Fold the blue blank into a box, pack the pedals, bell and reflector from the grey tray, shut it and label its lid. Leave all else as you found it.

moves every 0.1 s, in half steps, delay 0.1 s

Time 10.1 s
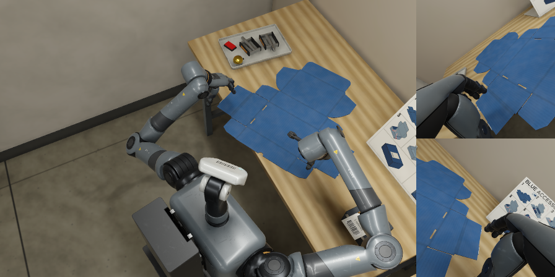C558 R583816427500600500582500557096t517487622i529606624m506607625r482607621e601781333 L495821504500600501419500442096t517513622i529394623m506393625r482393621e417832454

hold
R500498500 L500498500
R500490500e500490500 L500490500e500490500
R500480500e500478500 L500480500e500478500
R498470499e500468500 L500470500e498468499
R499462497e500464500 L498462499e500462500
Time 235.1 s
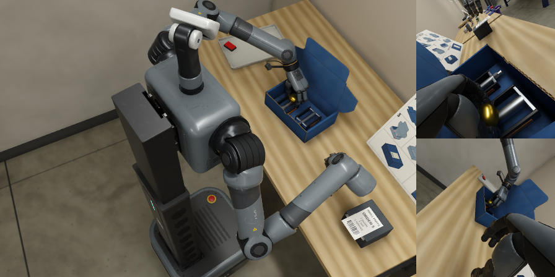C558 R591818412512599511479492597050t517514624i527580625m506580625r484580621e518799349 L572845520500600500441500581038t517482624i526427625m506427624r486457557e482756547

Lt500501500i500499500m500499500
Lt500502500i500498500m500498500
Lt501502500i500497500m500497500
Lt500503500i500497500m500497500
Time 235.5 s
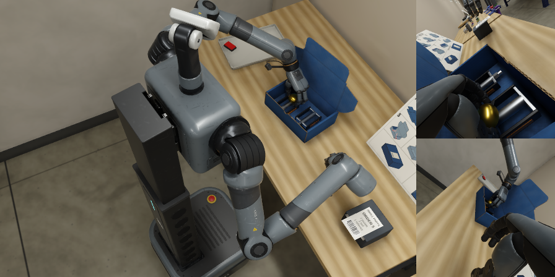C558 R591818412512599511479492597050t517514624i527580625m506580625r484580621e518799349 L572845520500600500441500581042t517484624i526425625m506426625r486457557e482756547

Li500496500m500496500
Lt500501500r500501504
Lr500503506
Lr500503507
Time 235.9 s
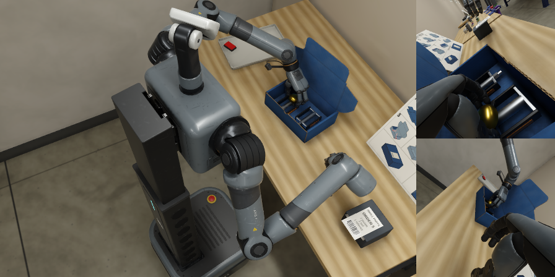C558 R591818412512599511479492597050t517514624i527580625m506580625r484580621e518799349 L572845520500600500441500581048t517486624i526421625m506422625r486457557e482756547

Lr500501506
Lr500500504
Lr500500503
hold
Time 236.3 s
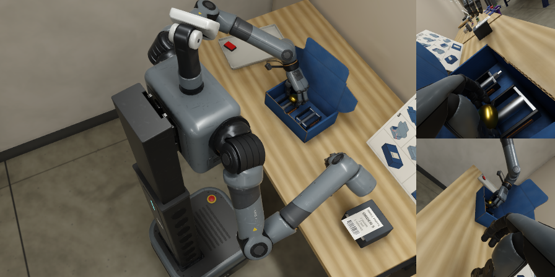C558 R591818412512599511479492597050t517514624i527580625m506580625r484580621e518799349 L572845520500600500441500581049t517486624i526421625m506421625r487460565e482756547

L500482500
L500454500
L500424500
L497404501e481446519
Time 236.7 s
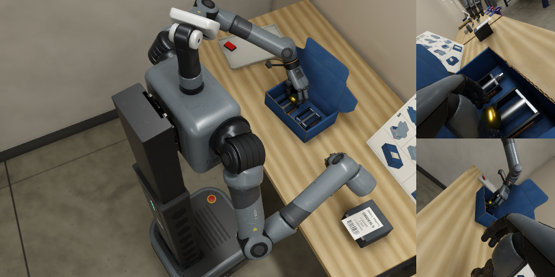C558 R591818412512599511479492597050t517514624i527580625m506580625r484580621e518799349 L572840520500600500441500581049t517486624i526421625m506421625r487460567e481754548

L499418502e488452514
L500458500
hold
hold
